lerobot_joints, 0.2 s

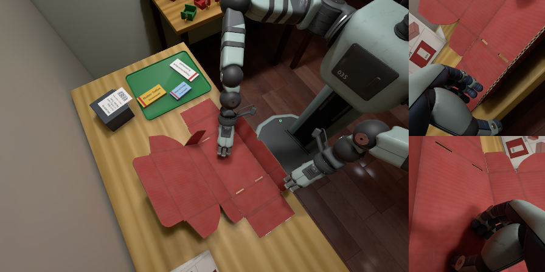R joints 106 39 56 104 29 5 -73, 519 -108 15, 0 1 -100, 70 72 0, 46, tips 12 9 105, 18 68 105, 3 68 105, -10 69 102. L joints 121 29 59 134 66 24 7, 422 121 66, -5 1 -100, -100 6 5, 45, tips 12 -11 104, 17 -68 105, 4 -68 105, -11 -69 102. Torso joints 679. Base. Camera 731 77 759, -20 -33 -92, -82 57 -3
{"right_j1.pos": 105.9, "right_j2.pos": 39.5, "right_j3.pos": 56.2, "right_j4.pos": 104.3, "right_j5.pos": 28.6, "right_j6.pos": 4.7, "right_j7.pos": -72.7, "right_grip.pos": 57, "right_thumb_x.pos": 12.4, "right_thumb_y.pos": 9.5, "right_thumb_z.pos": 104.7, "right_index_x.pos": 17.6, "right_index_y.pos": 68.0, "right_index_z.pos": 105.2, "right_middle_x.pos": 3.4, "right_middle_y.pos": 67.6, "right_middle_z.pos": 105.2, "right_ring_x.pos": -10.5, "right_ring_y.pos": 68.8, "right_ring_z.pos": 102.2, "left_j1.pos": 121.2, "left_j2.pos": 29.1, "left_j3.pos": 59.4, "left_j4.pos": 134.0, "left_j5.pos": 65.6, "left_j6.pos": 23.8, "left_j7.pos": 6.9, "left_grip.pos": 56, "left_thumb_x.pos": 12.4, "left_thumb_y.pos": -10.6, "left_thumb_z.pos": 104.4, "left_index_x.pos": 17.5, "left_index_y.pos": -68.0, "left_index_z.pos": 105.4, "left_middle_x.pos": 3.6, "left_middle_y.pos": -68.3, "left_middle_z.pos": 105.3, "left_ring_x.pos": -10.5, "left_ring_y.pos": -69.2, "left_ring_z.pos": 102.4, "t1.pos": 678.8, "forward.pos": 0.0, "left.pos": 0.0, "turn_left.pos": 0.0}

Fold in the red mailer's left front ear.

{"right_j1.pos": 104.4, "right_j2.pos": 39.1, "right_j3.pos": 55.6, "right_j4.pos": 103.3, "right_j5.pos": 27.5, "right_j6.pos": 4.9, "right_j7.pos": -73.5, "right_grip.pos": 53, "right_thumb_x.pos": 12.5, "right_thumb_y.pos": 12.5, "right_thumb_z.pos": 104.7, "right_index_x.pos": 17.7, "right_index_y.pos": 68.4, "right_index_z.pos": 104.9, "right_middle_x.pos": 3.4, "right_middle_y.pos": 68.2, "right_middle_z.pos": 105.8, "right_ring_x.pos": -10.5, "right_ring_y.pos": 68.7, "right_ring_z.pos": 102.2, "left_j1.pos": 118.0, "left_j2.pos": 29.1, "left_j3.pos": 57.4, "left_j4.pos": 131.3, "left_j5.pos": 63.4, "left_j6.pos": 28.8, "left_j7.pos": 3.8, "left_grip.pos": 56, "left_thumb_x.pos": 12.6, "left_thumb_y.pos": -10.5, "left_thumb_z.pos": 104.4, "left_index_x.pos": 17.4, "left_index_y.pos": -67.7, "left_index_z.pos": 105.4, "left_middle_x.pos": 3.6, "left_middle_y.pos": -68.4, "left_middle_z.pos": 105.3, "left_ring_x.pos": -10.5, "left_ring_y.pos": -69.0, "left_ring_z.pos": 102.4, "t1.pos": 678.3, "forward.pos": 0.1, "left.pos": 0.0, "turn_left.pos": 0.0}
